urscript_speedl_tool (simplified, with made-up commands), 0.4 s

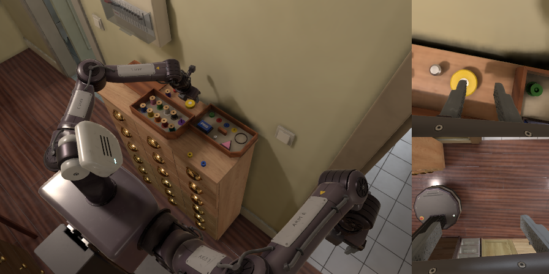R 316 808 213, 0 100 0, 80 0 -59, 110. L -85 1009 914, 23 92 32, 82 0 -57, 38. Base. Camera 1087, -2 83 56, 100 2 0

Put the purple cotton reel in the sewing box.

right: speedl(in_tool([0.000, 0.001, 0.000, 0.00, 0.00, 0.00]), a=5)
right: rq_move(0)
left: speedl(in_tool([-0.012, -0.221, 0.008, -0.11, -0.20, 0.32]), a=5)
left: rq_move(168)
set_base([0.000, 0.000, 0.000])
